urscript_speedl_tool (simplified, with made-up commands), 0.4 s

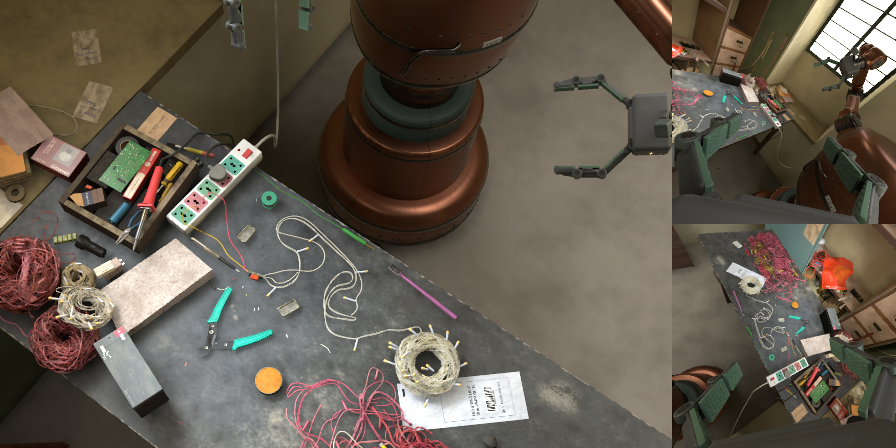R -75 1206 892, 2 81 -59, -73 -39 -56, 138. L 411 1254 751, -95 28 11, 0 -34 94, 131. Camera 1686, 2 91 41, 100 -3 0

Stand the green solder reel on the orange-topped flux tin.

right: speedl(in_tool([-0.011, -0.019, 0.153, 0.05, -0.25, 0.68]), a=5)
right: rq_move(78)
left: speedl(in_tool([-0.033, -0.051, 0.027, 0.10, -0.06, 0.04]), a=5)
left: rq_move(110)
